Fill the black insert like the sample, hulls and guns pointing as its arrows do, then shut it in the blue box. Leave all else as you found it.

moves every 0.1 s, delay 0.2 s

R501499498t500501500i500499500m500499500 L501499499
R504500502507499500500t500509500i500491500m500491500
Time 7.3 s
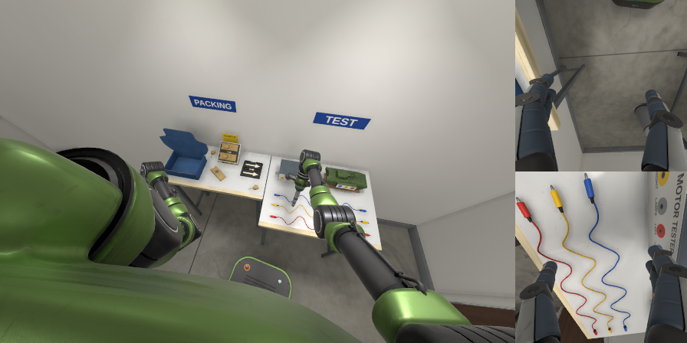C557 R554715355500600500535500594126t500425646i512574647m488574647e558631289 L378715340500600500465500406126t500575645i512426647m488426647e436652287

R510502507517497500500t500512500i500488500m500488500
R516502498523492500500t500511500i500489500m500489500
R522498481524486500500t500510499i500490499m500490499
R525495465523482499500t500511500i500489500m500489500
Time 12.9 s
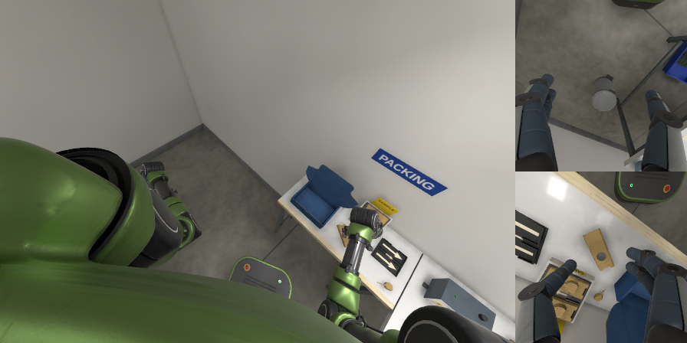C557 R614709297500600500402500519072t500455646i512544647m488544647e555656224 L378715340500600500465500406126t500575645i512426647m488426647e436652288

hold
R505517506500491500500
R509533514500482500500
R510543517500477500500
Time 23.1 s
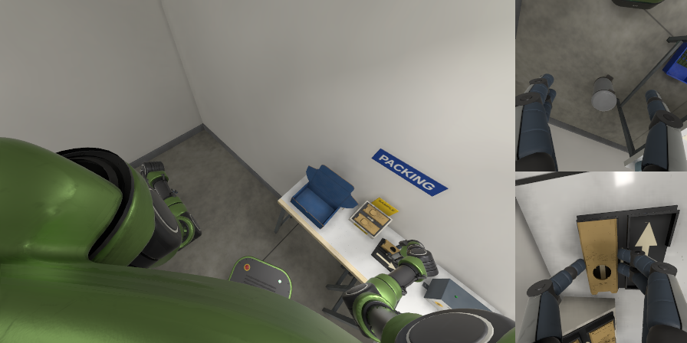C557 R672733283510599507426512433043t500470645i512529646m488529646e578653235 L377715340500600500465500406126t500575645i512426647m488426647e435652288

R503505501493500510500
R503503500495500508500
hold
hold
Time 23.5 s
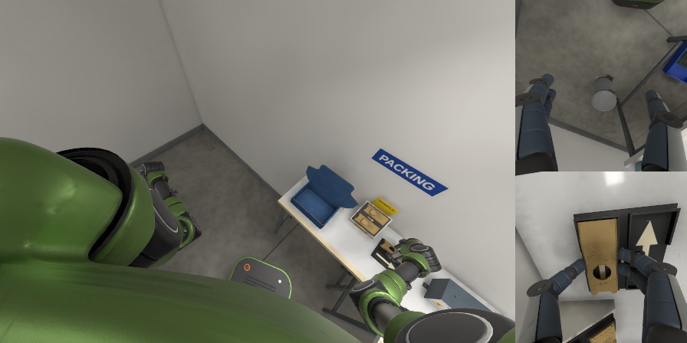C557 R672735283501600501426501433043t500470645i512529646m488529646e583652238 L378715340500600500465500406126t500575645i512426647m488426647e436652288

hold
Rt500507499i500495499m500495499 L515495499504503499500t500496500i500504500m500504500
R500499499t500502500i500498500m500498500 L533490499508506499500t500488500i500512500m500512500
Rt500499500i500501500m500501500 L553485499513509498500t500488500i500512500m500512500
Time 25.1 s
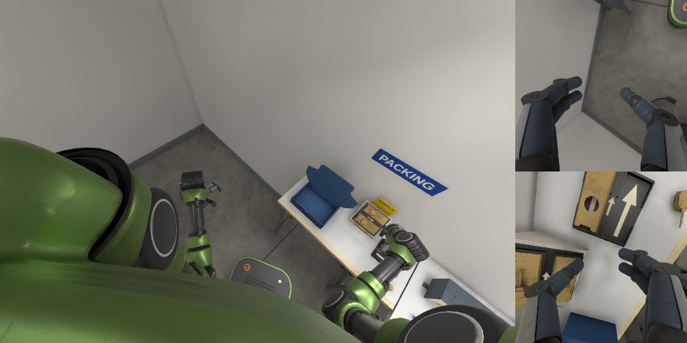C557 R645717293514599496467501406050t500466645i512533646m488533646e563656231 L449695343527586544448551432052t500535646i512466647m488466647e456654247

R429492529501462489500 L574479501506507489500t500493499i500506499m500506499
R429497531502462489500 L575479500505507490500t500485496i500512497m500512497
R430500533503462488500 L575479500505508491500t500497500i500503500m500503500
R431502533505462488500 L575479500507508492500t500502501i500499501m500499501
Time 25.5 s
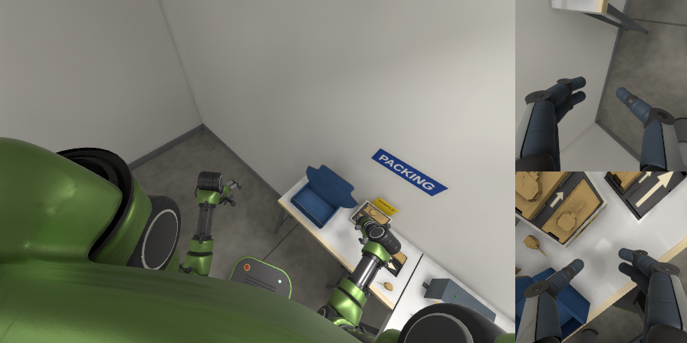C557 R621712303527596505513502401050t500466645i512533646m488533646e550656221 L475687343541577548450563441041t500529645i512471646m488471646e451653243

R435504531505463489500 L575479500509508492500
R450507526505470491500 L576479499510507491500t500504501
R466510519504478494500 L576478499510506492500
R483509511503487497500 L576478499507505494500
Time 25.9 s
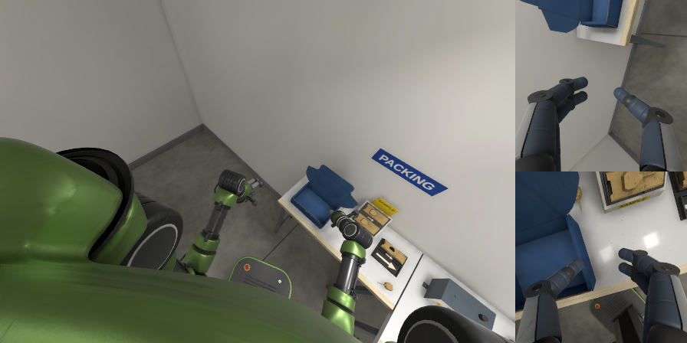C557 R598713315535591523555500416050t500466645i512533646m488533646e548654212 L501680343552569550451572451038t500528645i512473647m488473647e446654249

R493505505 L577478500
L577478500
L577478500
L576477499
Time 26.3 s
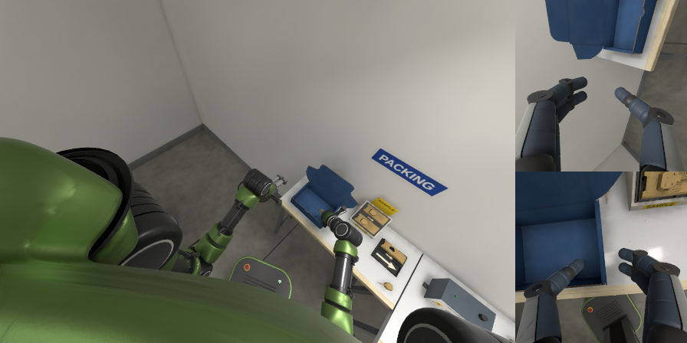C557 R592715319535588531567500426050t500466645i512533646m488533646e549654211 L528672343558562553454579459039t500529645i512472647m488472647e448656260

L575477498
L574477497500500499500
L570479497
L556487498
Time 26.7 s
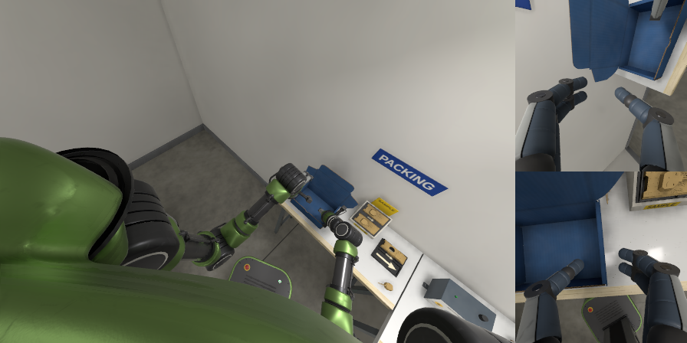C557 R591715319534589531567500426050t500466645i512533646m488533646e549654210 L554665343558562553454579459039t500529645i512472647m488472647e464655274

L538496499
L520501499
hold
hold
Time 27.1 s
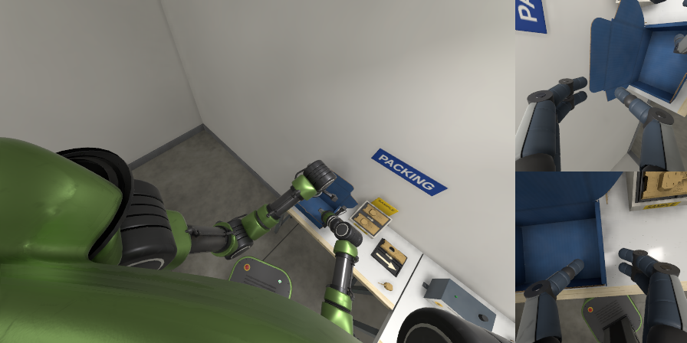C557 R591715319534589531567500426050t500466645i512533646m488533646e548654210 L573661343558562553454579459039t500529645i512472647m488472647e480650281

hold
hold
hold
hold
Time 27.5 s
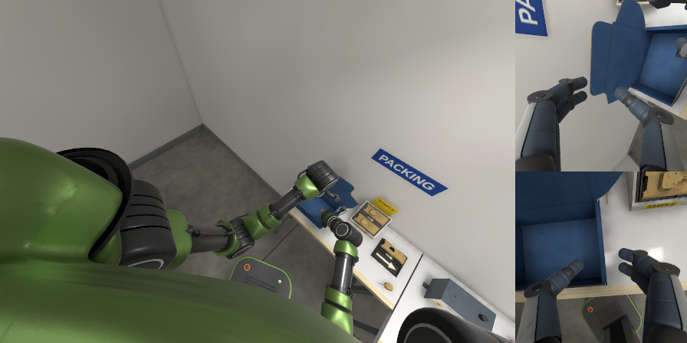C557 R591715319534589531567500426050t500466645i512533646m488533646e549654210 L574661343559561553454579459039t500529645i512472647m488472647e482650282

R499499500 L498499499
hold
R499499500
L498499499
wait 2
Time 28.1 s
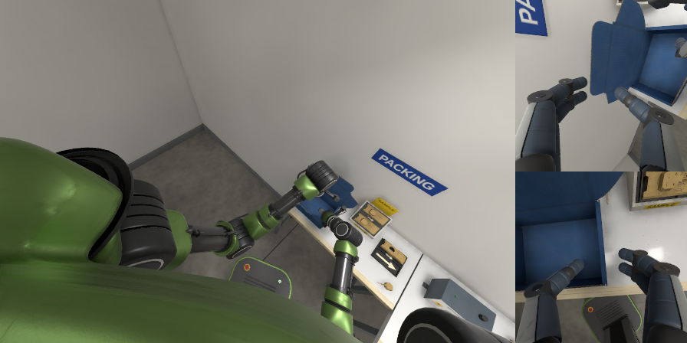C557 R591715319534589531567500426050t500466645i512533646m488533646e549654210 L574661343559561553454579459039t500529645i512472647m488472647e482650282

R503507502500500499500t500508500i500492500m500492500
R507515505501499499500t500512500i500488500m500488500
R509519506t500502500i500499500m500498500
R508518506t500505499i500496499m500496499
R507516506t500501500i500499500m500499500
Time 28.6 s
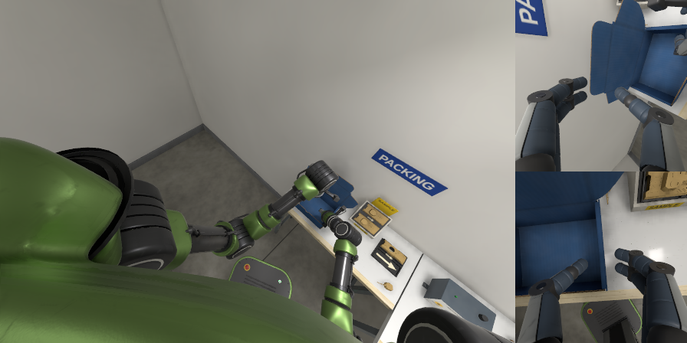C557 R593719320535588532567500426035t500474645i512525647m488525647e549655212 L574661343559561553454579459039t500529645i512472647m488472647e481650282

R505515505t500505499i500496499m500496499
R503510503t500506498i500494499m500495499
Rt500499500i500501500m500501500
Rt500502500i500499500m500499500
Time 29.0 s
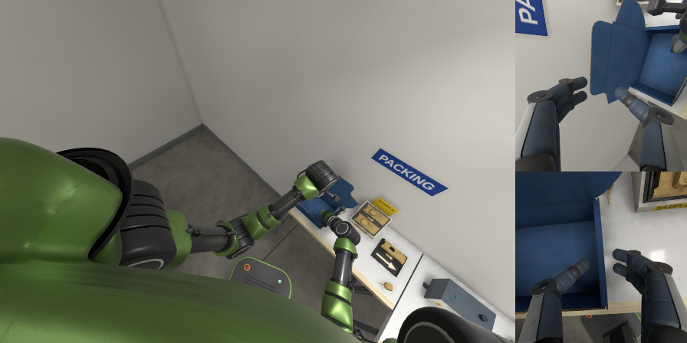C557 R596724323535588532568500426031t500476645i512524646m488524646e550655216 L574661343559561553454579459039t500529645i512472647m488472647e481650282

Rt500500502i500499501m500499501
Rt500501500i500499500m500499500
Rt500504499i500496499m500496499
Rt500501500i500499500m500499500
Rt500501501i500498501m500498501
Rt500502501i500497501m500497501
Rt500504501
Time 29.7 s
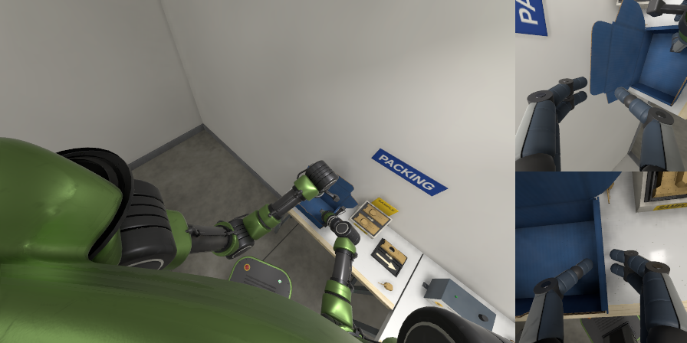C557 R596725323535588532568500426024t500480645i512520646m488520646e551655217 L574661343559561553454579459039t500529645i512472647m488472647e481650282

Rt500505500i500495500m500495500
Rt500505500i500495500m500495500
Rt500505500i500495500m500495500
Rt500505500i500495500m500495500
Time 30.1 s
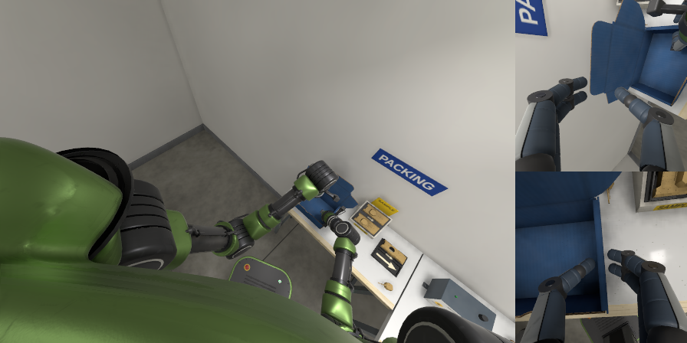C557 R596725323535588532568500426016t500484646i512517647m488517647e551655216 L574661343559561553454579459039t500529645i512472647m488472647e481650282

Rt500505500i500495500m500495500
Rt500505500i500495500m500495500
Rt500503499i500498499m500498499
Rt500509496i500494497m500493497
Rt500515492i500489495m500489495
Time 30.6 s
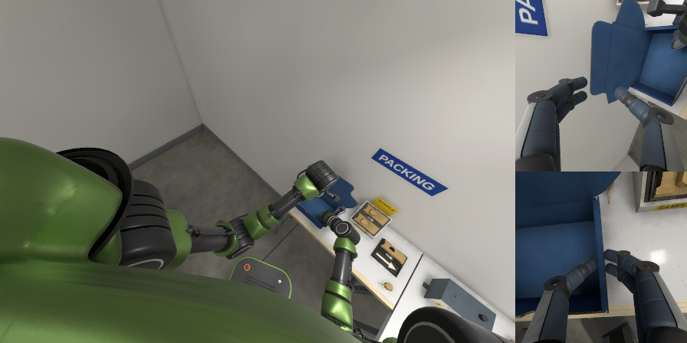C557 R596725323535588532568500426007t500488646i512512647m488512647e551655217 L574661343559561553454579459039t500529645i512472647m488472647e481650282

Rt500516492i500488495m500488495
Ri500487494m500487494
Ri500487495
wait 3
R493499494
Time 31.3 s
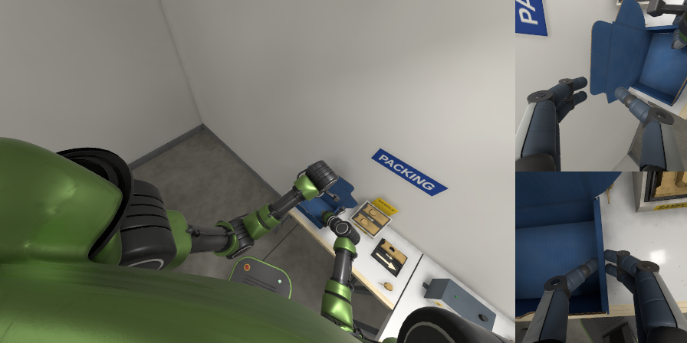C557 R596725323535588532568500426005t500490645i512511646m488511646e551655217 L574661343559561553454579459039t500529645i512472647m488472647e481650282

R486499487
R481499482
R480499481
R479499481
R479500481
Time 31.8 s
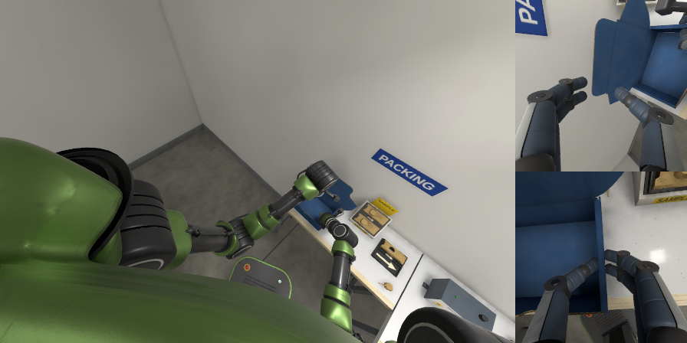C557 R592725319535588532567500426005t500490645i512511646m488511646e549655212 L574661342559561553454579459039t500529645i512472647m488472647e481650281

R480500482 L499499500
R480500482
R481499482
R482499483
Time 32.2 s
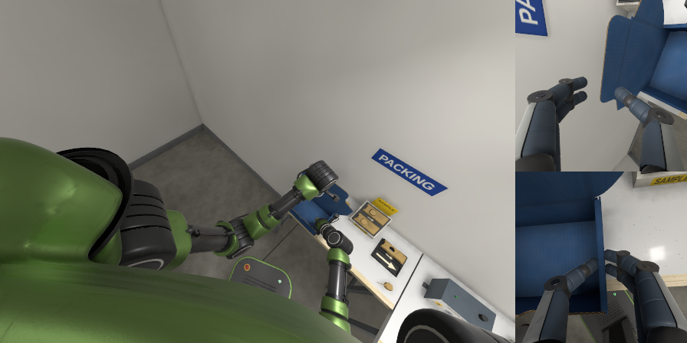C557 R586725313535588532567500426005t500490645i512511646m488511646e547653205 L574661343559561553454579459039t500529645i512472647m488472647e481650282

R487499488
hold
hold
hold
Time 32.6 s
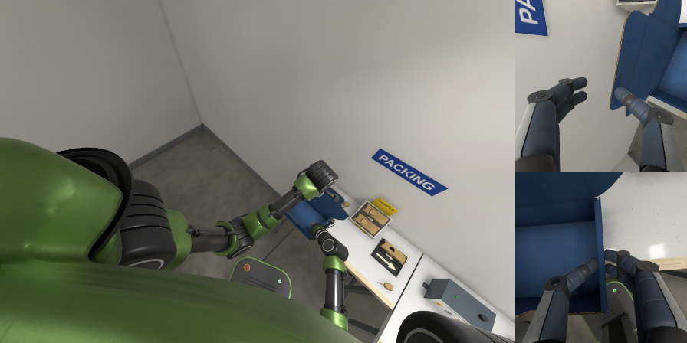C557 R580725308535588532568500426005t500490645i512511646m488511646e547651198 L574661343559561553454579459039t500529645i512472647m488472647e482650282

R499501500 L502506501t500496500i500504500m500504500
R499502499 L504512502501500499500t500495500i500505500m500505500
L503519501t500495500i500505500m500505500
L501523500t500495500i500505500m500505500
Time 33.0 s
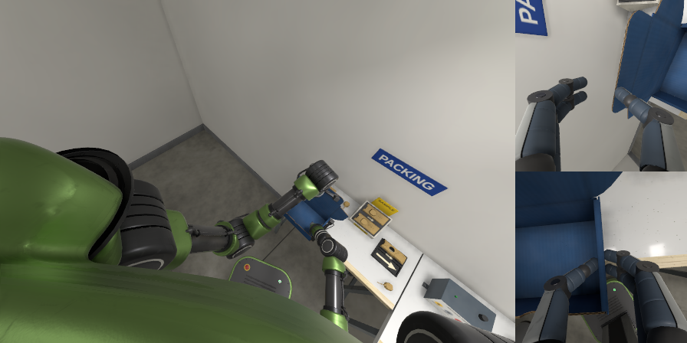C557 R579725307535588532568500426005t500490645i512511646m488511646e547651198 L574662343559561553454579459039t500528645i512473647m488473647e482650282

L499526500t500495500i500505500m500505500
L499528500t500498499i500502499m500502499
L500527500t500490497i500508498m500508498
L500524500501500499500t500496499i500503499m500503499
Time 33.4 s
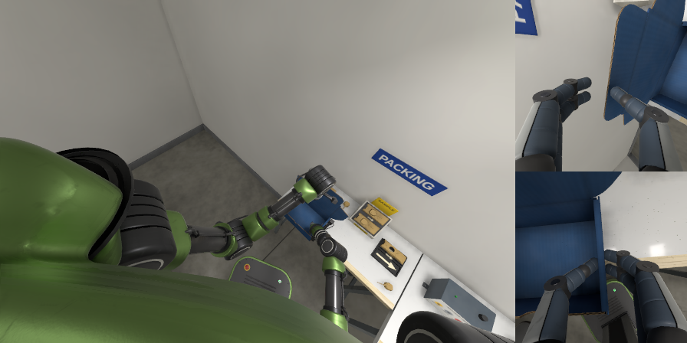C557 R579725307535588532567500426004t500490645i512511646m488511646e547651198 L576669344559561553455580460026t500522645i512479647m488479647e480651281

L499519499504500496500t500490497i500508498m500508498
L497514497508500491500t500504502i500498501m500498501
L495509495512500486500i500498501m500498501
L493507494515500483500t500507503
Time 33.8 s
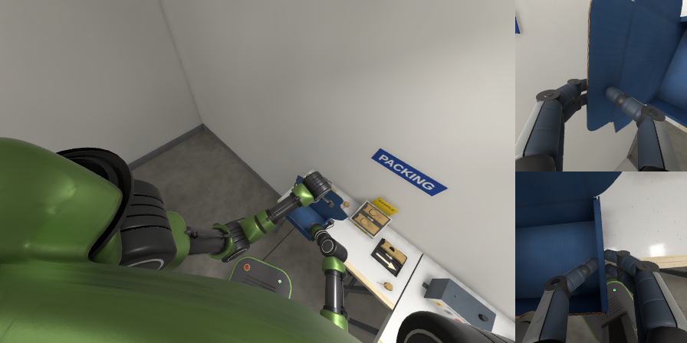C557 R579725307535588532567500426004t500490645i512511646m488511646e547651198 L576678344560559554456581461014t500515644i512484645m488484645e477652279

L493505495518500481500t500505502i500499501m500499501
L493505494519500479500
L493506495520500477500i500502500
L493507495521500476500m500503500
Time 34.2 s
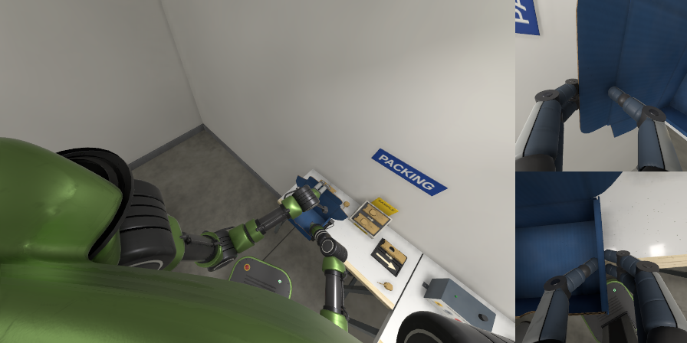C557 R580725308535588533568500426004t500490645i512511646m488511646e547651198 L575680343569538562472593475023t500520646i512480647m488480647e466655273

L494508496522500476500i500504499m500504499
L494509496522500477500i500505499m500505499
L495508496518501480500
L496507497514501484500t500501501i500505499m500505499
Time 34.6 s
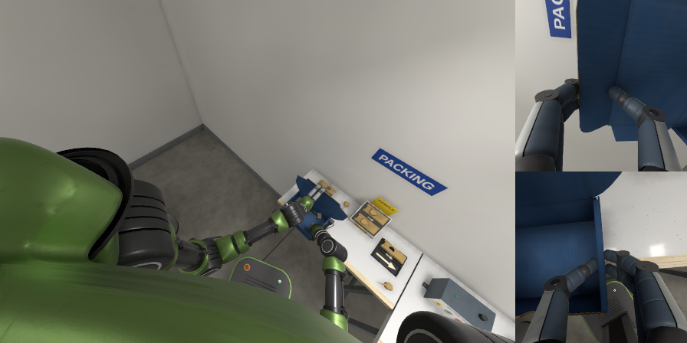C557 R580725308535588533568501426005t500490645i512511646m488511646e547651198 L573681342574502567498600499024t500520646i512479648m488479648e455656267

L497506498511501487500i500505498m500505498
L498506499510500489500i500505498m500505498
L499506499509500490500i500505498m500505498
L499506499508501490500t500501500i500505499
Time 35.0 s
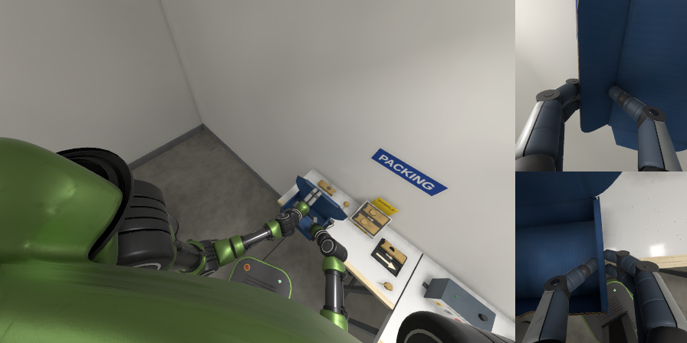C557 R580725308535588533567500426005t500490645i512511646m488511646e547651198 L572683341572474565519597518022t500520646i512480647m488481647e454656266

L499506499508501491500
L499506500508500491500t500500499
L499504499507500492500t500499499
L499503498505501494500
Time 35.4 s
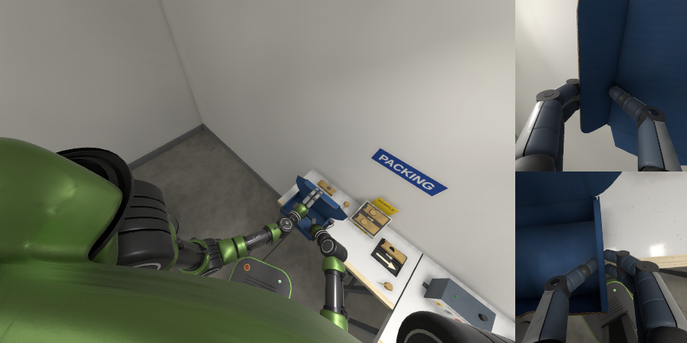C557 R580725308535588533567500426005t500490645i512511646m488511646e547651198 L571684340568459561530591528022t500521646i512481647m488482646e457656268

Lt500499500m500504499
Ri500487494m500489496 L499502498502500498500
hold
hold
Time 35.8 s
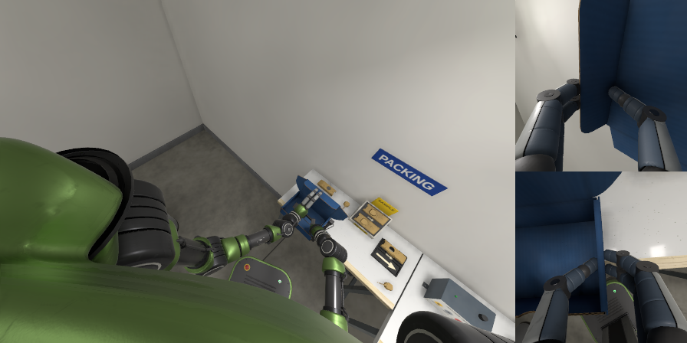C557 R580726308535587534568501427004t500489645i512511646m488511646e547651198 L571685340566452558536588532021t500520645i512482647m488482646e460656269

hold
L497507497t500503500i500501499m500501499
L495513495i500500499m500500499
L493518493500499501500
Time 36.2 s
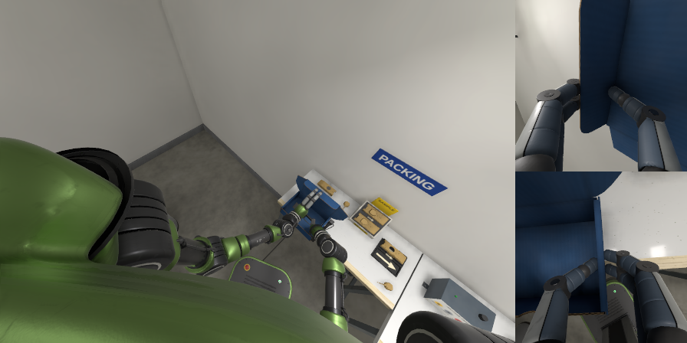C557 R580726308535587534568501427004t500489645i512511646m488511646e547651198 L572685340565451558537587532020t500519646i512482647m488482646e460656269

L493520492499499503500i500501499m500501500
L493522493497499506500i500502499m500502500
L495522494496499507500
R500501501 L498519497494498507500
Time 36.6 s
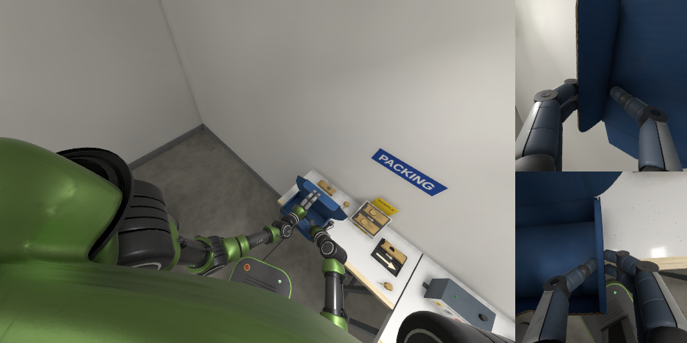C557 R579726307536586536569502428004t500489645i512510646m488510646e546651197 L570689340566453559536588530027t500522646i512478647m488478647e460656269

L501515499494498507500
L498507497494498507500i500506498m500506498
L495498494494498507500
L493488492494497507500i500507498m500507498
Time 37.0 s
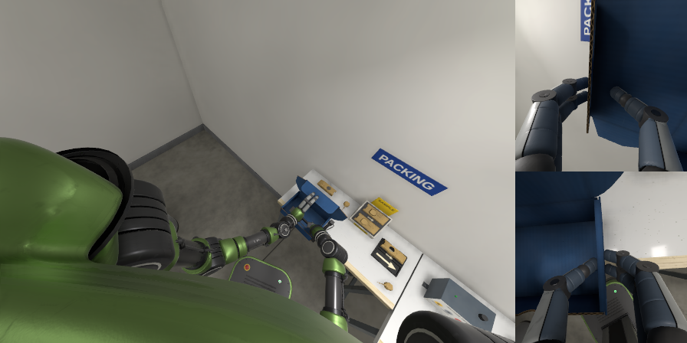C557 R580726308535587535569502427004t500489645i512511646m488510646e547651198 L570695339570463561528593524029t500522646i512476647m488476647e458656269

L494480493494498507500m500507498
L496475495493499508500i500506499
L498472497491499509500
L499471497490499510500
